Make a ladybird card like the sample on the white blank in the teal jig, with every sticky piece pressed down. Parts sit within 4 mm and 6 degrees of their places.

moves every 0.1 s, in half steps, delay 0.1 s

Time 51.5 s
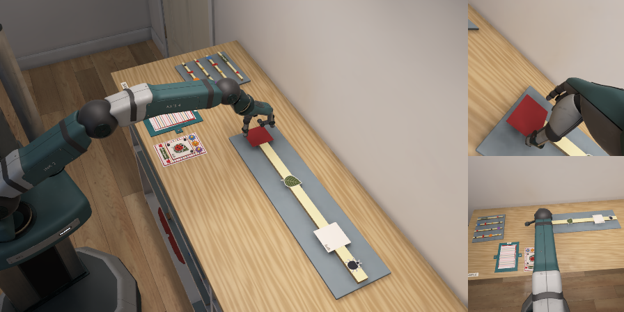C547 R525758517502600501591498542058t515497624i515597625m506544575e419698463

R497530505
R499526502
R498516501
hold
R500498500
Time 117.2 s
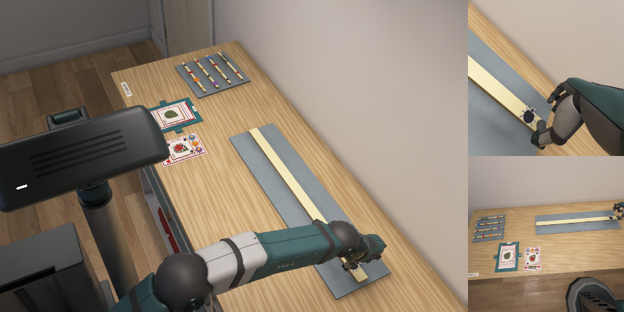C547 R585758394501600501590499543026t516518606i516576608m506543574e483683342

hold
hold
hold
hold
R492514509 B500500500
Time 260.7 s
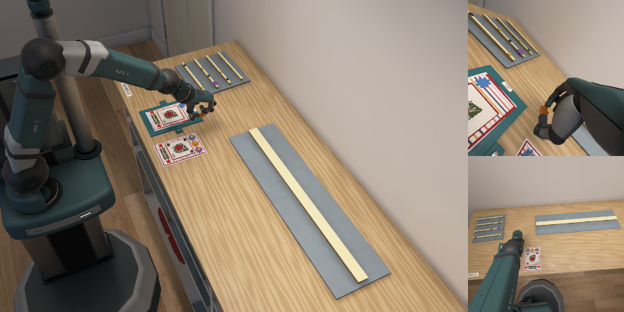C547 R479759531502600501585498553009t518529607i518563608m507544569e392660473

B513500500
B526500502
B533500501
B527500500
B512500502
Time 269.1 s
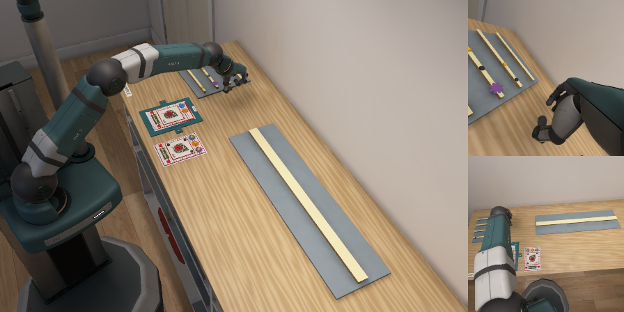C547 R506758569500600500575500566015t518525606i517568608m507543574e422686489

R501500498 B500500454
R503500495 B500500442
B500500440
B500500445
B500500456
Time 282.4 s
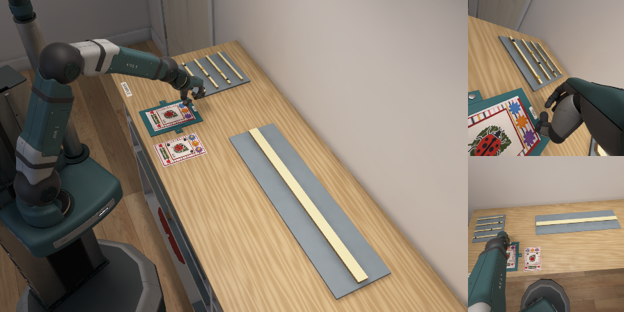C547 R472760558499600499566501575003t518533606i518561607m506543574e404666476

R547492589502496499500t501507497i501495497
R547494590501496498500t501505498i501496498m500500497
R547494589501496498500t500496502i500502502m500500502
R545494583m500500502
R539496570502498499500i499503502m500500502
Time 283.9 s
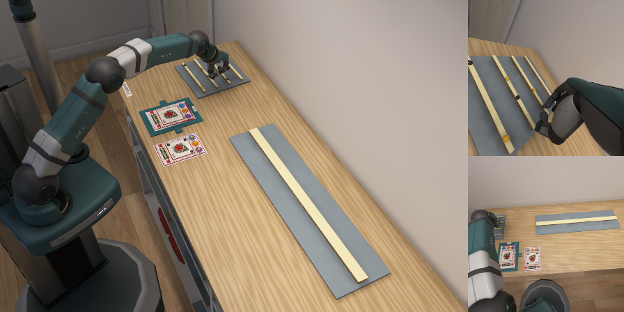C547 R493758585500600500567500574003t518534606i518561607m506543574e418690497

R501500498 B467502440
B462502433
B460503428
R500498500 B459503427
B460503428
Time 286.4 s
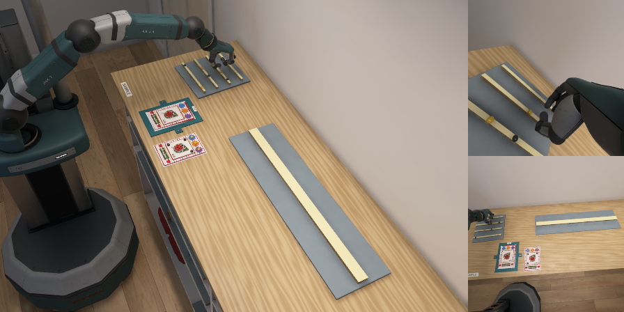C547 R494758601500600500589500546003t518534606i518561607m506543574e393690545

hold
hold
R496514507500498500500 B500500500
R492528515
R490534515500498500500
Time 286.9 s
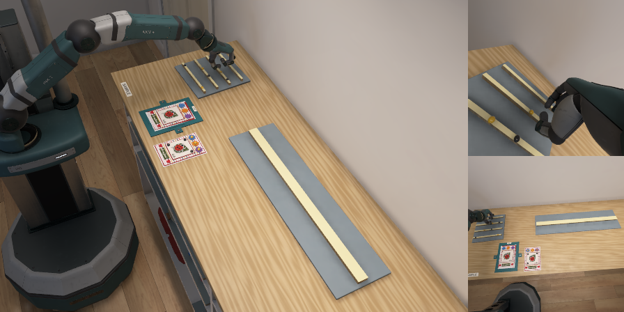C547 R493761602500600500589500546003t518534606i518561607m506543574e393690545

R493528510
R495522506
R499520502
hold
R498504501
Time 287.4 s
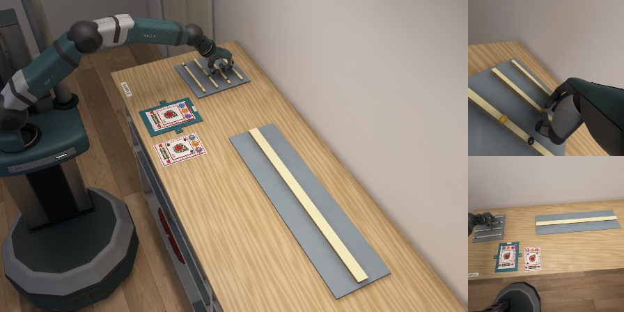C547 R493767604500600500588500547003t518534606i518561607m506543574e394692546

hold
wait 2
Rt500505500i501496500
R500498500
R500498500499500498500i501495500
Rt500499500i500495500
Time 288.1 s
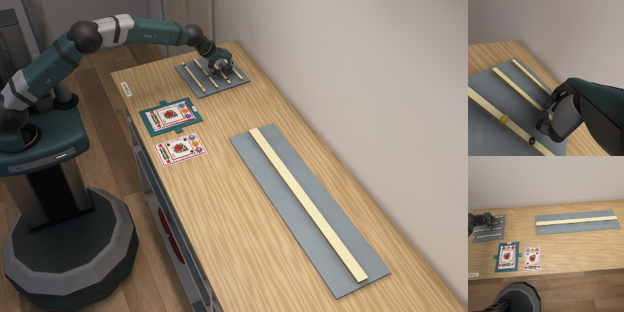C547 R492767604500600500588500547000t518537606i519557608m506543574e393692546

R500500500500500500500t500498500i500499500
Rt500499499i500499499m500500498
Rm500500497
R500500500t500502499i500498499m500500497
Rm500500497
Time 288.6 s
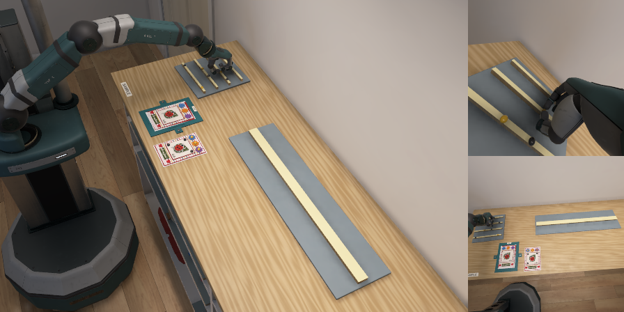C547 R493767604500600500588500547000t518536606i519556608m506543571e393692546

hold
Rm500501498
hold
R499482498
R497460497
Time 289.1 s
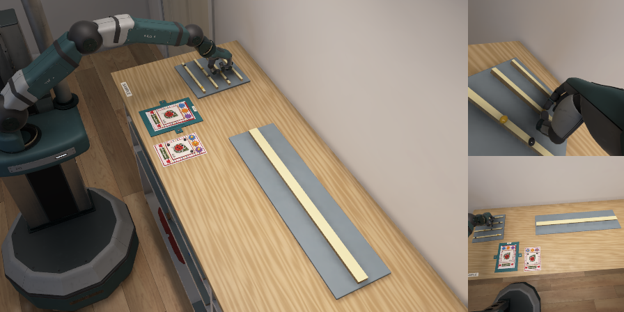C547 R493766604500600500588500547000t518536606i519556608m506544569e393691546

R486454481
R470466463500502500500
R456482442500506500500
R445492426500508500500
R439498420500508500500
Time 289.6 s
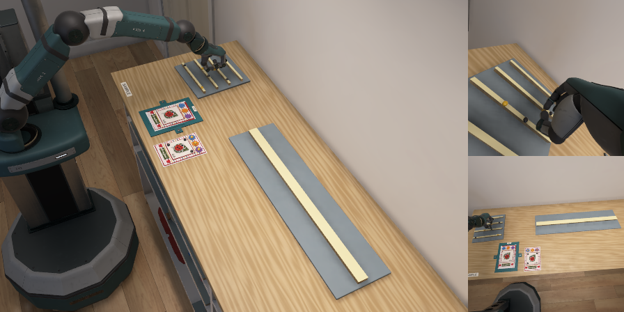C547 R484759593501600501590499544000t518536606i519556608m506544569e384677539

R439500418499508502500
R439500418499508502500
R439500418499508502500
R441500417498510501500
R444500422498510501500
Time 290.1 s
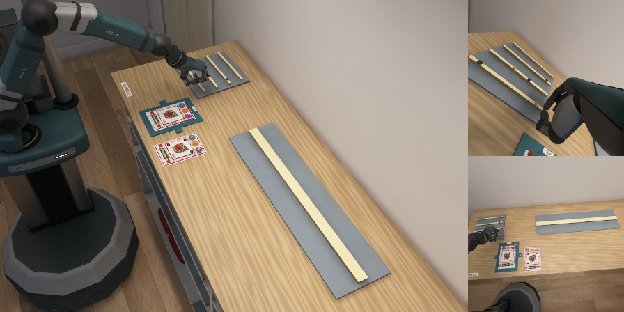C547 R467759571501600500593499537000t518536606i519556608m506544569e370664528

R451502433499508502500
R459500443499508502500
R475500464
R491500484500502500500
hold
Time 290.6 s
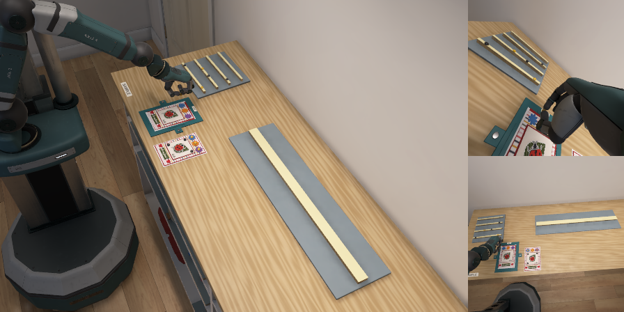C547 R459759559500600500595500531000t518536606i519556608m506544569e361659523

R501500498
hold
hold
R500520500
R500538500
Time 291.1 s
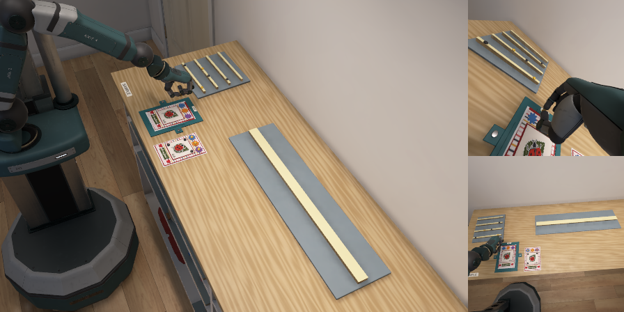C547 R459760559500600500595500531000t518536606i519556608m506544569e362659523

R502542499
R501532498
R499526498
R498522501
R498512501501500502500
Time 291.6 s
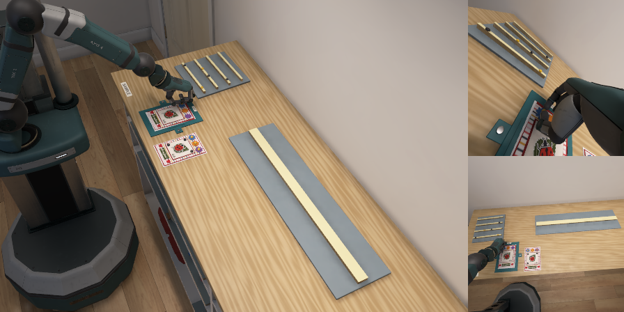C547 R459769559500600500595500531000t518536606i519556608m506544569e367662524

hold
R500500500500500500500t500501500i500499500
Rt500499500i500501500
R500500500t500497500i500502500
hold
Rt500499500i500503500m500500502
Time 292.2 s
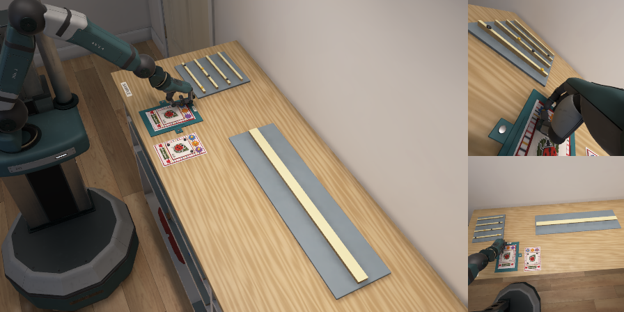C547 R459769559500600500595500531001t518534606i519557608m506544569e367662525

Rm500499503
Rm500499504
Rm500500503
R500492500m500500502
R500486500m500500502
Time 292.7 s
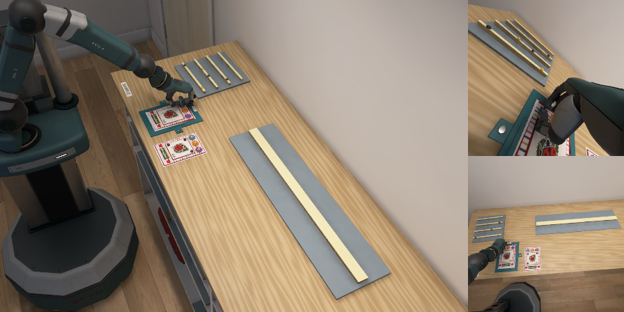C547 R459769559500600500595500531002t518534606i519560608m506543573e367662524

hold
R500496500
hold
hold
R498500499t500505500i500495500
hold
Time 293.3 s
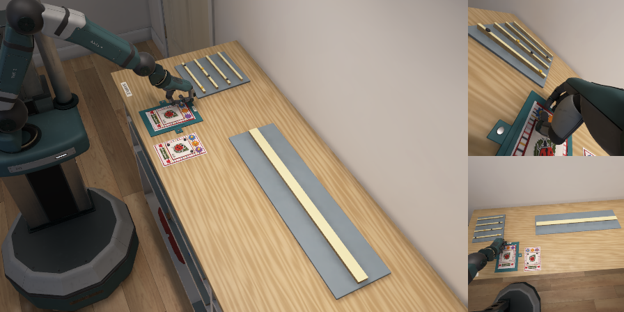C547 R459767559500600500595500531002t518534606i519560608m506543574e366661524

Ri500495500
Ri501495500
R500504500
R500510500t500501500
R500512500t500503500
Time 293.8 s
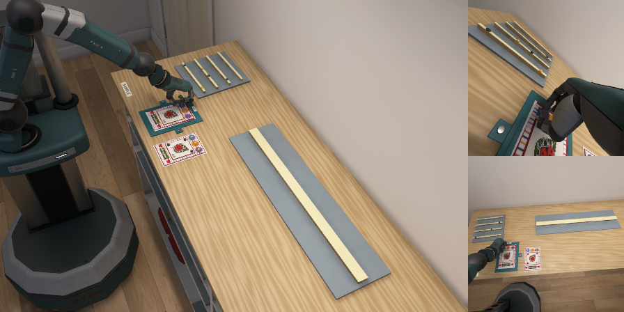C547 R459768559500600500595500531000t518539606i519552608m507543574e366661524

R500508500t500504500
R498506499t500502500
Rt500501499i500497499m500500499
Rm500500497
hold
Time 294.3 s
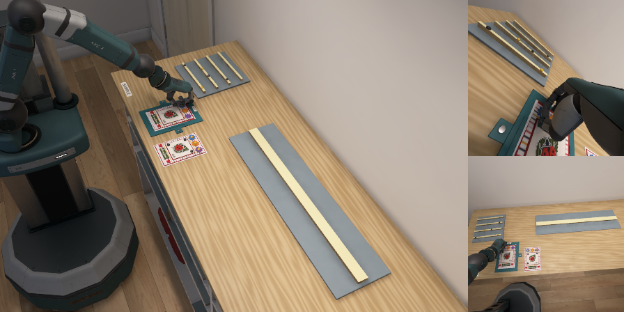C547 R459769559500600500595500531000t517540606i519552608m507543574e367662524

Rm500500497
Rm500500497
hold
Rm500500498
hold
R498498499t501500500i500500499m500500501
R498486501500498500500t500498500i499504500m500500502
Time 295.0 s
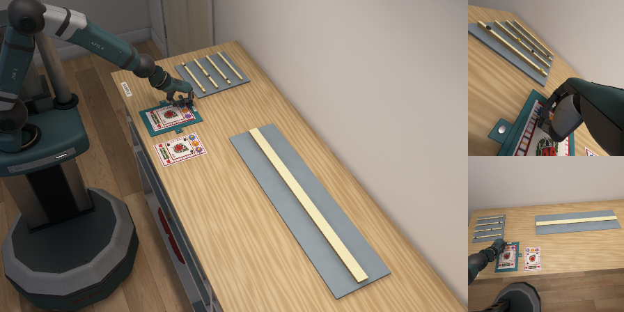C547 R459769559500600500595500531000t517540606i519551607m507543569e366661524

R503464510t500497501i499506501m499501504
R510448526500496500500t500495501i499508501
R519458553500490500500t500495500m500500502
R529478579500486500500m500500502
R533492592500486500500t500498500
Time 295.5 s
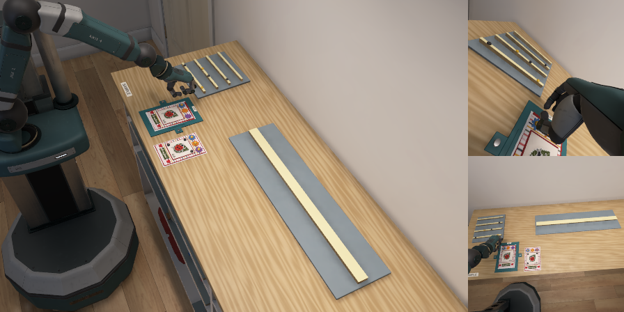C547 R461760566500600500593500536002t518534606i518559608m506544573e367662527

R534496596500486500500m500500501
R534496594500486500500
R532496595502488499500
R531496591501488498500
R529496585501490498500
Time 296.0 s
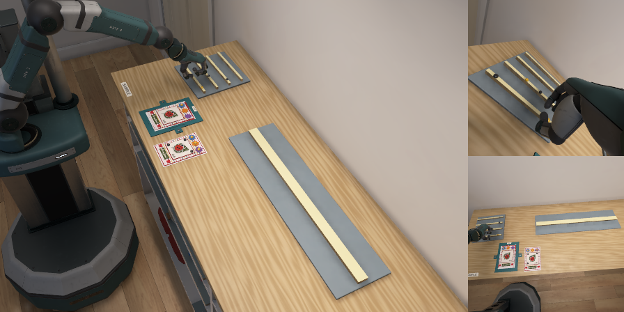C547 R471759591500600499588501547003t518533606i518560608m506544574e377671538

R524496574502492499500
R517498560500494500500
R510498535
hold
hold
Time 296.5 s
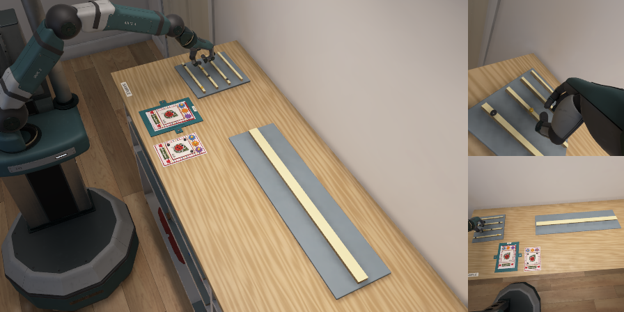C547 R476758606500600499585501553003t518533606i518560608m506544574e382678544

hold
R496514507502500499500
R494528516502498499500
R494534516
R497528511
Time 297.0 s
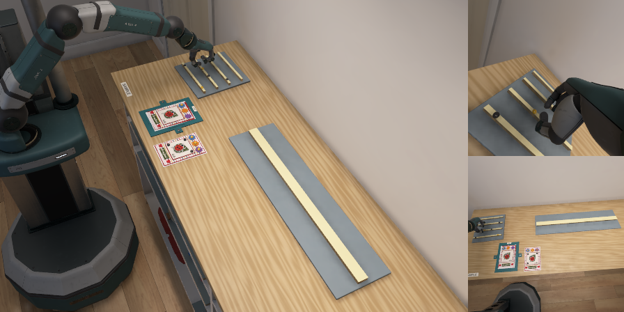C547 R475762608500600500585500553003t518533606i518560608m506544574e383679546

R498524507
R499520502499498498500
R498510501
R498502501500500500500
hold
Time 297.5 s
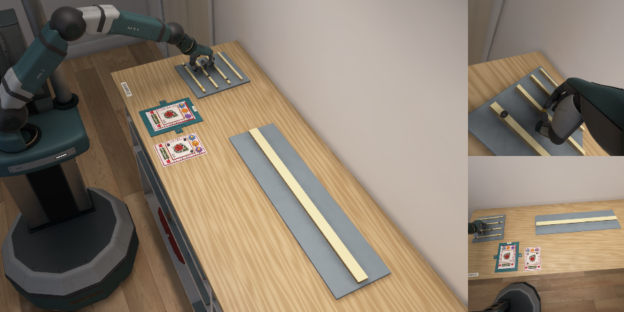C547 R475767609501600500584499554003t518533606i518560608m506544574e383680546

R500500500
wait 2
Rt500505500i501495500
hold
Ri500494500
Rt500499500i500499499
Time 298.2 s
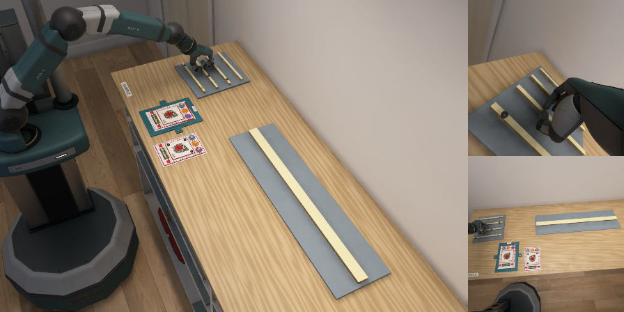C547 R475767609500600500584500554000t517537607i519557609m506544574e384681547

Rt500499499i500497498m500500499
Rm500500497
Rt500501499
Rm500500497
Ri500497499m500500497
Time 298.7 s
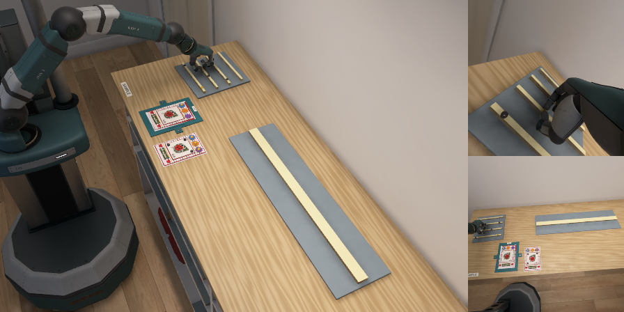C547 R475767609500600500584500554000t517535606i519556608m506544571e384681547

hold
Rm500500498
hold
hold
R499476498
R497454490
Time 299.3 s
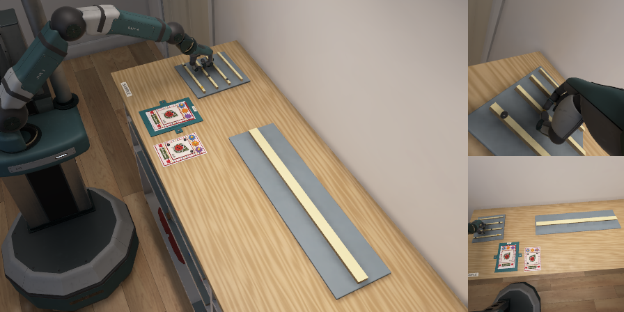C547 R475766609500600500584500554000t517535606i519555608m507544568e383680546

R491454467500504500500
R486472444500508500500
R481486420500510500500
R478494404500512500500
R476500397500514500500
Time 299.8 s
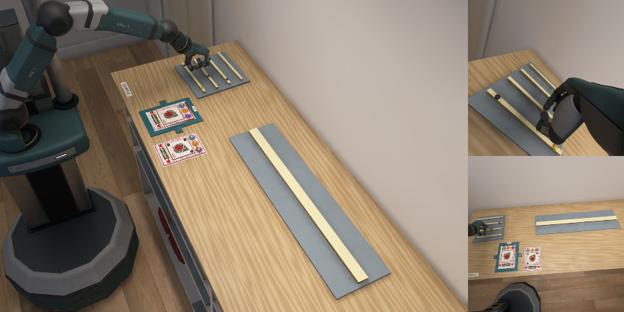C547 R471758593501600501588499548000t517535606i519555608m507544568e376670537

R476502397499514502500
R476500395499516502500
R478500396500516500500
R479500398500516500500
R480500402498516501500
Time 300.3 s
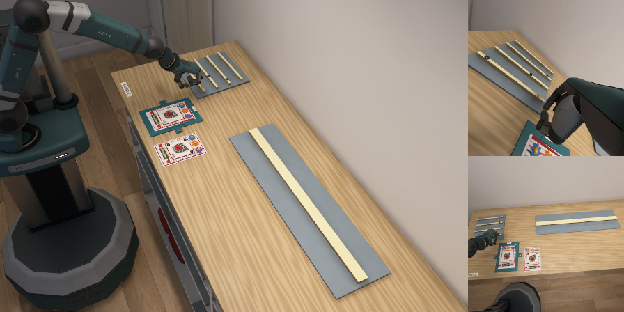C547 R464759566501600501594499534000t517535606i519555608m507544568e367662526

R482500416498514501500
R487500433498512501500
R493500460
hold
R501500496
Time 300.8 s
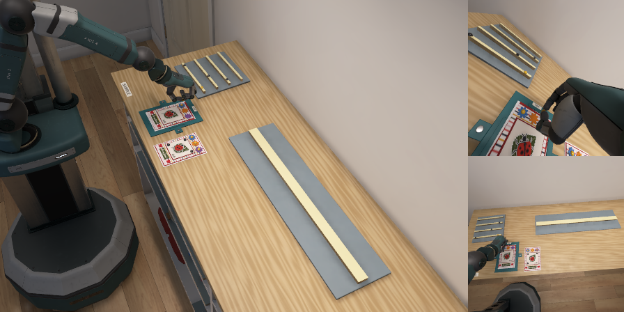C547 R461759553500600500596499526000t517535606i519555608m507544568e362659521

hold
hold
hold
R501520498
R503538497501502502500
R503542497
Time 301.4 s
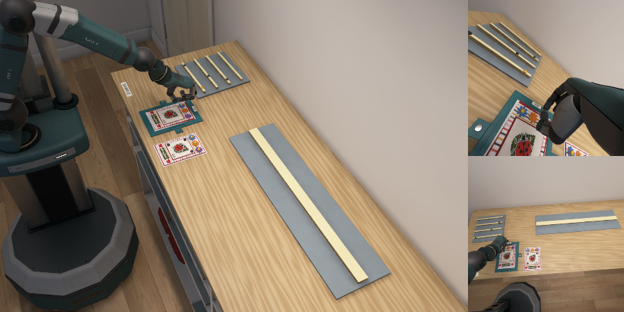C547 R461762552500600500596500526000t517535606i519555608m507544568e365660522

R502532499
R500526500
R500522500
hold
R499504498i500499499
